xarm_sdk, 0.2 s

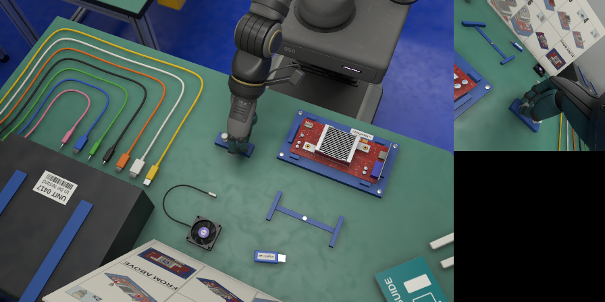R 507 -17 31, -1 0 -100, 100 -1 -1, 4, tips 13 31 104, 20 46 105, 5 49 105. Base. Camera 845 165 801, -36 -24 -90, -41 91 -8
arm.set_servo_cartesian([506.9, -16.8, 30.9, -179.7, 0.0, 89.3])
arm.set_gripper_position(41)
arm.move_thumb(12.5, 30.9, 104.2)
arm.move_index(20.5, 46.3, 105.2)
arm.move_middle(5.1, 48.5, 105.2)
base.move(0.0, 0.0, 0.0)

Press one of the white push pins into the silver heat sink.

arm.set_servo_cartesian([507.8, -17.3, 41.7, -179.7, 0.0, 89.3])
arm.set_gripper_position(0)
arm.move_thumb(13.6, 40.8, 100.9)
arm.move_index(19.3, 41.9, 103.5)
arm.move_middle(4.6, 43.4, 103.1)
